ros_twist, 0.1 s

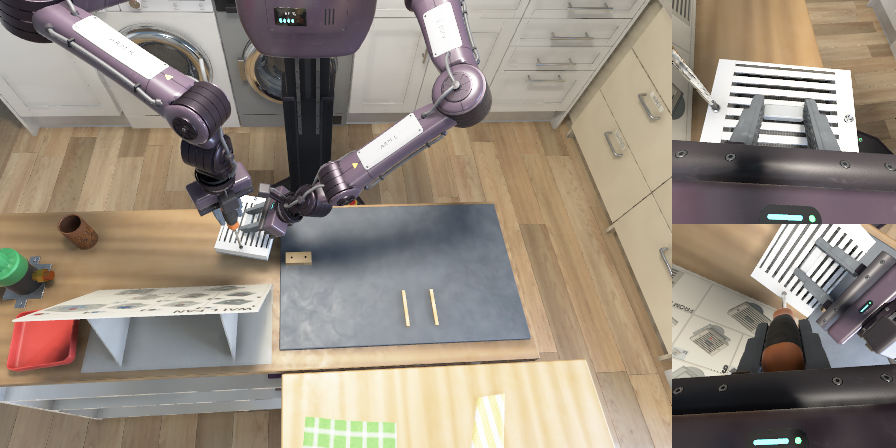R 464 -174 239, 1 0 -100, -50 87 0, 29. L 400 -156 103, -16 -76 -63, -98 21 0, 39. Base. Camera 916 -11 1000, -48 6 -87, 6 100 4

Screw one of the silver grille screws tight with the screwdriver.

right_twist: {linear: {x: -0.004, y: 0.005, z: 0.000}, angular: {x: 0.03, y: 0.01, z: -1.02}}
right_gripper: {position: 0.000}
left_twist: {linear: {x: 0.000, y: 0.000, z: 0.000}, angular: {x: 0.00, y: 0.00, z: 0.00}}
left_gripper: {position: 0.030}
cmd_vel: {linear: {x: 0.000, y: 0.000}, angular: {z: 0.00}}
